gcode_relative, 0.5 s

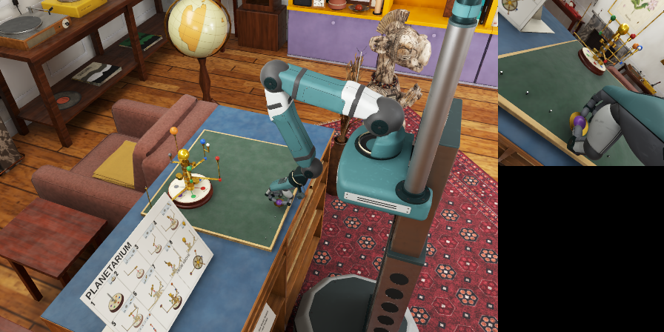R 376 1 41, 0 0 -100, 100 -4 0, 11, tips 17 29 106, 18 65 108, 6 43 68. Base. Camera 12 1090 1241, 30 -69 -66, -93 -37 -4

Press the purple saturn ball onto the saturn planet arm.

G91 G1 X32.7 Y28.5 Z54.3 A0.1 B-0.1 C4.8 S0.0
M100 (index) 0.0 -1.4 -0.8
M100 (middle) 0.0 1.1 -3.9
